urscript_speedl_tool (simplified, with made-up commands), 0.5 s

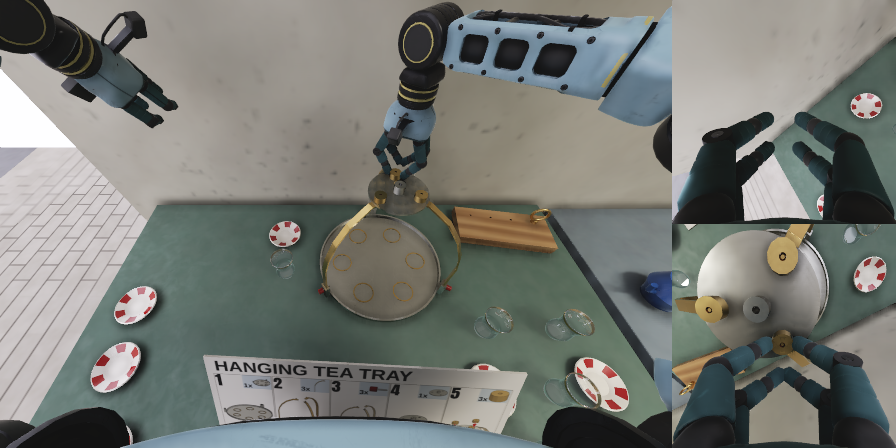R 129 334 410, 0 100 0, -87 0 49, 16, tips 18 -18 130, 19 15 130, -19 5 127, -19 -5 127. L -326 225 449, 0 77 64, 71 45 -54, 21, tips 19 18 131, 19 -18 131, -19 -18 131, -19 18 131. Base. Head 0 52. Camera 633, 0 79 61, 100 0 0

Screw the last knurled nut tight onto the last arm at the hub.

right: speedl(in_tool([-0.001, -0.006, -0.001, 0.00, 0.00, 0.31]), a=5)
right: rq_move(252)
right: set_thumb([0.000, 0.000, 0.000])
right: set_index([0.000, 0.000, 0.000])
right: set_middle([0.000, 0.000, 0.000])
right: set_ring([0.000, 0.000, 0.000])
left: speedl(in_tool([0.000, 0.000, 0.000, 0.00, 0.00, 0.00]), a=5)
left: rq_move(208)
left: set_thumb([0.000, 0.000, 0.000])
left: set_index([0.000, 0.000, 0.000])
left: set_middle([0.000, 0.000, 0.000])
left: set_ring([0.000, 0.000, 0.000])
set_base([0.000, 0.000, 0.000])
set_head([0.00, 0.00])
